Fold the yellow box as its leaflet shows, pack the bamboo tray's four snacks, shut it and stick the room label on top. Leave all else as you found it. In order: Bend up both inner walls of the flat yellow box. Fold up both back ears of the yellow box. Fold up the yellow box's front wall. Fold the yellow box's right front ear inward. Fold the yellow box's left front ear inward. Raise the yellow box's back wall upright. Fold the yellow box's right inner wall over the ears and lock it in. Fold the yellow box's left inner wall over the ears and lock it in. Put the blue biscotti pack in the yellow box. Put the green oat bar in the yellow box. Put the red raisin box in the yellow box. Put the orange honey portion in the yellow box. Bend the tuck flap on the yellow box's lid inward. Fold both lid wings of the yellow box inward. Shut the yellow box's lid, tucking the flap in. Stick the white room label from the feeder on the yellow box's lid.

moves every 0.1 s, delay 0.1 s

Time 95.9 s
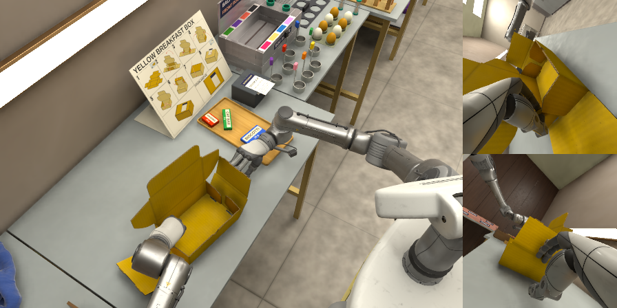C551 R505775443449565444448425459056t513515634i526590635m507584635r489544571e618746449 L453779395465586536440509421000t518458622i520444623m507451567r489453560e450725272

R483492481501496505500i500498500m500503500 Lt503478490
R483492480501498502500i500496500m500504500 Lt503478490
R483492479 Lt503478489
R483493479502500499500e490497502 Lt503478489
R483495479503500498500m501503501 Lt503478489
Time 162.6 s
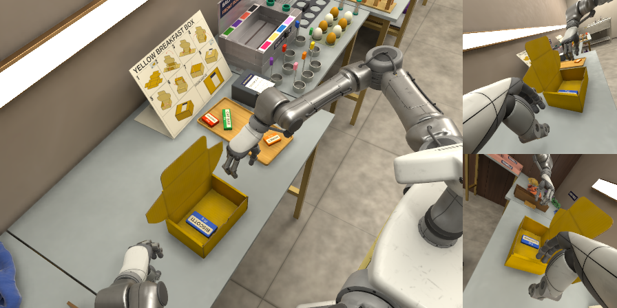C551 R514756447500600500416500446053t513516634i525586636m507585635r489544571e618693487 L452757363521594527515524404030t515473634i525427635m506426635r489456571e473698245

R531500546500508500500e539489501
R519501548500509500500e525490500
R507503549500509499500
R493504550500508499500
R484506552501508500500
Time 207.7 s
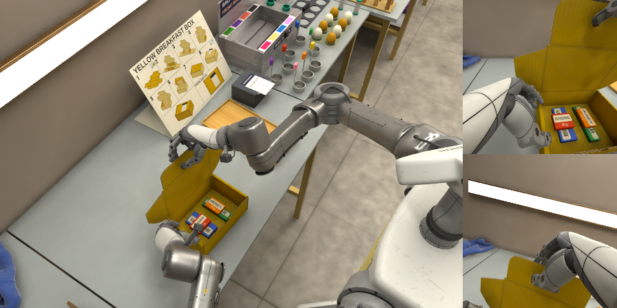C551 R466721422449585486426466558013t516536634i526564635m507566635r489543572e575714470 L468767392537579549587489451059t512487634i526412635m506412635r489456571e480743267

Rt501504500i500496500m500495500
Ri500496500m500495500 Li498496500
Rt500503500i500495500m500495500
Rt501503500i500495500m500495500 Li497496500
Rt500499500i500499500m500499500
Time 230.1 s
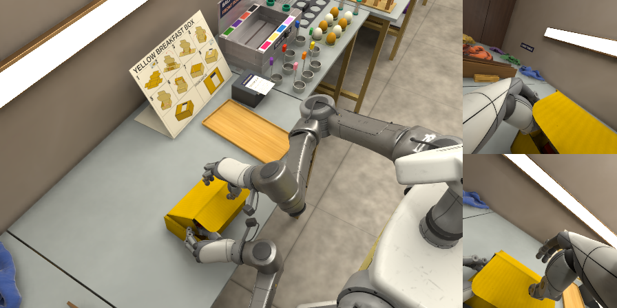C551 R493737411477596518424471558054t513516634i526586635m507586635r489543571e566718461 L474766392451546574586512549000t517458634i526439636m507444635r489453560e506771287

Lt501484494m499504498
R500507501498500498500 Lt501484494
R499521502494500493500 Lt501484494
R499526503494500492500 Lt501484494
R499519502 Lt501484494
R499511501499500499500 Lt501484494
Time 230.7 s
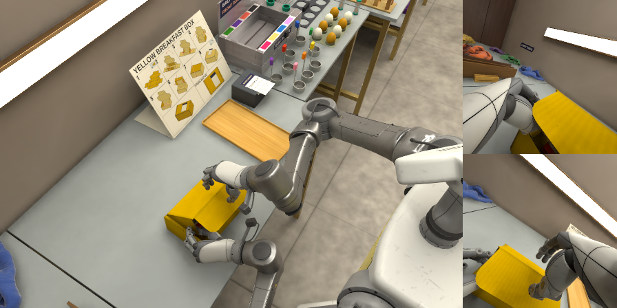C551 R493745411485598512422481560054t513516634i526586635m507586635r489543571e568723461 L474766392451546574586512549000t517458634i526439636m507444635r489453560e506771287

R499507501 Lt501484494
R499504501 Lt501484494
Lt501484494m500504499
Lt501484494
Lt501484494
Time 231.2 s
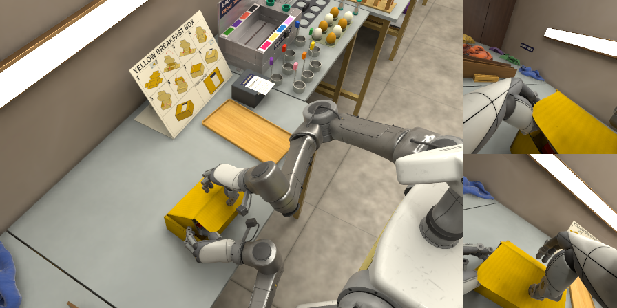C551 R492747412486598511422482560055t513515634i526586635m507586635r489543571e569723461 L474766392451546574586512549000t517458634i526439636m507444635r489453560e506771287

Lt501484494
L500502501t500492497i499507498m500502499
L500498501t500499500i499500500m499500500
Rt500501500 L500496501t500501500i500499500m500499500
L501496501m500499500
Rt500501500 L502496500t500501500i500499500m500499500
Lt500501500m500498500
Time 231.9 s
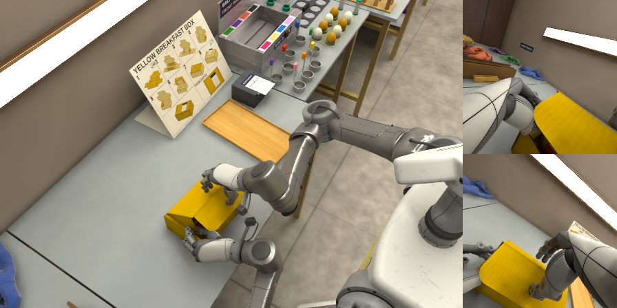C551 R492748412486598512422482560054t513516634i526586635m507586635r489543571e569724461 L474765392452547574587512549003t517460634i526437636m507443635r489453560e506772287

L502498499t499505500i500495500m500494500
L502499498t498510500i500493499m500489500r500502505
L504499495t499508500i500495499
L508498492t499504500r500501506e500500496
L512498490r500501506e506503494
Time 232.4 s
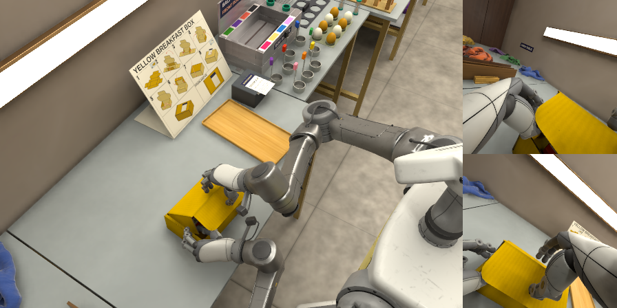C551 R492748412485598512422481560054t513516634i526586635m507586635r489543571e569724461 L475765391452547574587512548021t515468634i526431635m507432635r489455565e507772286

Rt500499499 L513498488t500499500r500501505e517508492
L511497487r500501504e520508490
Rt500499500 L507497486r500501502
R501500500 L502497486499504501500
L496497487496511501500
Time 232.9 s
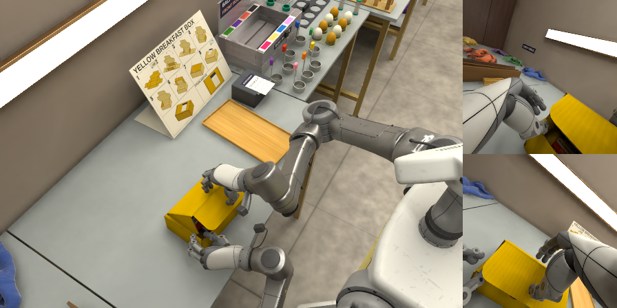C551 R492748412485598512422481560054t513515633i526586635m507586635r489543571e569724461 L480764385453548574587512548020t516468634i526431635m507431635r489456571e512773279

L492496487495516502500
L491495487494518502500e469468457
L494496489495515502500e474470465
L498497495498508501500
hold
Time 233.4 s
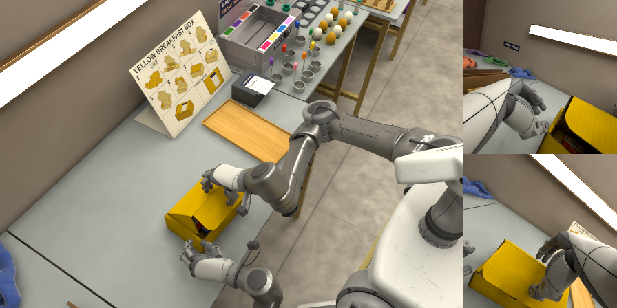C551 R492748412485598512422481560055t513515634i526586635m507586635r489543571e569724461 L477762379471553579596518523020t516468634i526431635m507431635r489457571e501761262

hold
Rt500501500
hold
hold
L501500500
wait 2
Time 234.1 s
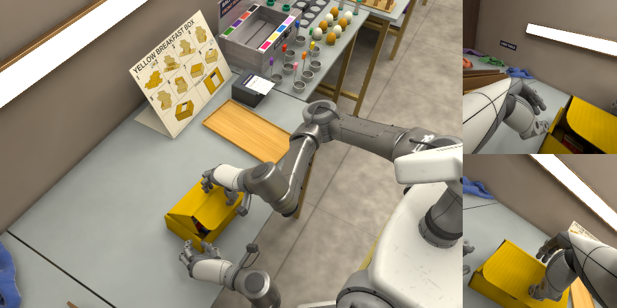C551 R492748412485598512422481560055t513515634i526586635m507586635r489543571e569724461 L477762379471553580596518523020t516468634i526431635m507431635r489457571e501761262

hold
L497499503496507498500t499504500i500497500m500496500
L494498506493513496500t499507500i500493500m500493500
L493497507492514495500t498510500i500490500m500490500
L494497506493512496500t498511500i500489500m500489500e473474495
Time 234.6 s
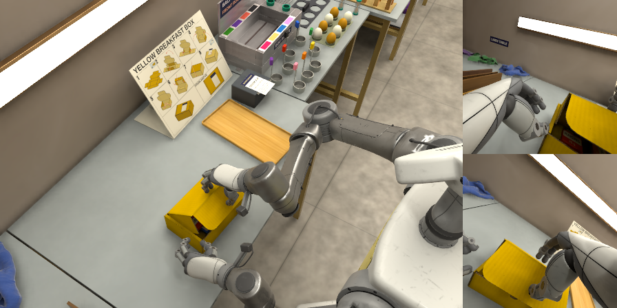C551 R492748412485598512422481560054t513515634i526586635m507586635r489543571e569724461 L475763381487561578599513506036t514476634i526423635m507423635r489457571e494755260

L494497506494511497500t498511500i500489500m500489500
L494497506494511497500t498510500i500490500m500490500
L493498507493511496500
Rt500501501 L493498508493512496500
L492497508493512496500
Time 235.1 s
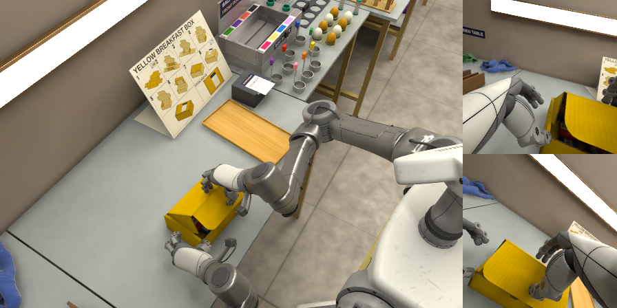C551 R492748412485598512422481560054t513516634i526586635m507586635r489543571e569724461 L472762385505569572599507487059t512487634i526412635m507412635r489457571e483742259

L492497508493512496500
L493497508493512496500e477466504
L493497508493513496500e478465506
Rt500500499 L492497508493513496500e479466508
Rt500499499 L492498509493512496500e481469510
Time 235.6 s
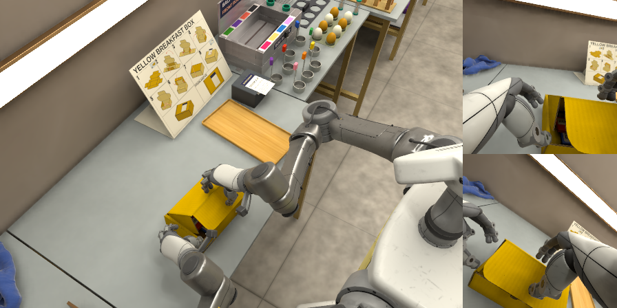C551 R492748412485598512422481560053t513516635i526586635m507586635r489543571e569724461 L469762388525576560593497465059t512487634i526411635m507411635r489457571e472725261

L493498509493512497500e482469513
L493497508493512497500
L496497505
hold
L502499499500500500500
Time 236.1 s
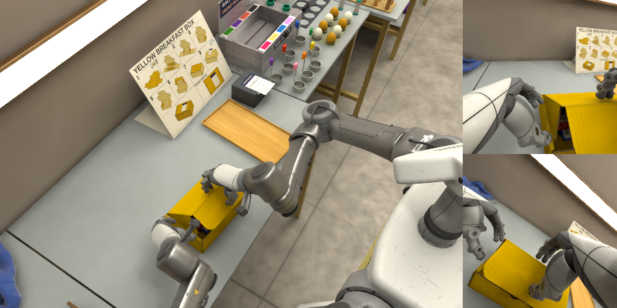C551 R492748412485598512422481560054t513516634i526586635m507586635r489543571e569724461 L466762391537579549587489452059t512487634i526411635m507411635r489457571e466714265

hold
hold
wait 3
L502499501
hold
hold
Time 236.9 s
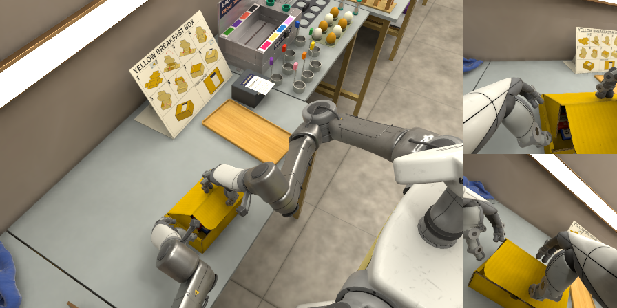C551 R492748412485598512422481560054t513515634i526586635m507586635r489543571e569724461 L466762391537579549587489452059t512487634i526411635m507411635r489457571e466714265

hold
L501504506
L501509512
L502511511
L503508506
L503506502
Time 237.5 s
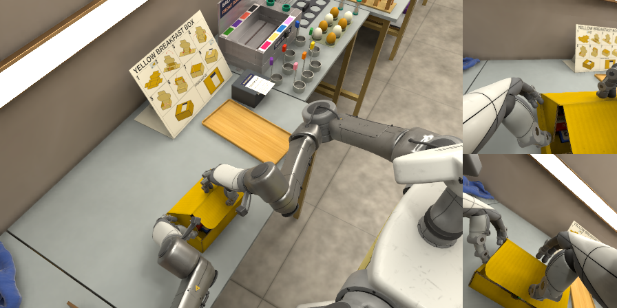C551 R492748412485598512422481560054t513515634i526586635m507586635r489543571e569724461 L466766395537579549587489452060t512487634i526411635m507411635r489457571e466718269

R501499500 L503506501
R497502505 L502509500t500500499
R494505510e504496505 L502511500
R493509511500500501500 L502511500
R493511508501500502500 Lt500499500i499500500
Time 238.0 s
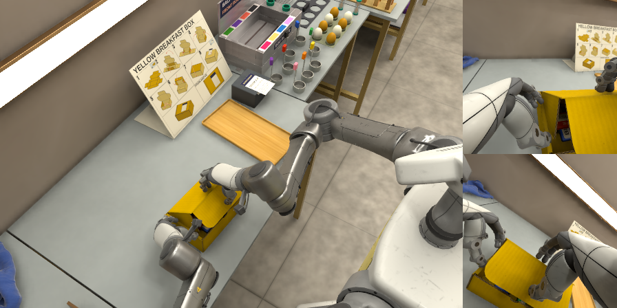C551 R490750414485598512422481560056t513514634i526586635m507586635r489543571e570723462 L467768395537579550587490452060t512487633i528411635m507411635r489457571e467720269

R493513507502500502500t500502500 Li497500500
R493513507502500502500
R494513506502500503500t500503500 Lt500499501
R496515505502500504500 Li496500501
R500517501502500504500
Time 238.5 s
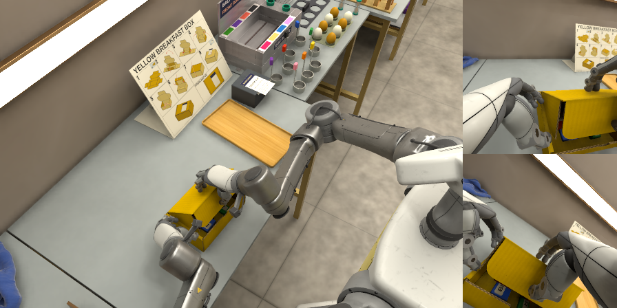C551 R486756417481597515423475559056t513514634i526586635m507586635r489543570e572726462 L467767395537579550587490451060t512487634i527411635m507411635r489457571e467720269

R503518499503500505500t501504500
R505517496506500508500r500501502e505511497
R507516495508500511500t500504500 Li496501500
R506511496506500508500t501507500i500497500m500497500r500500499
Rt501509500i500496500m500495500r500500497
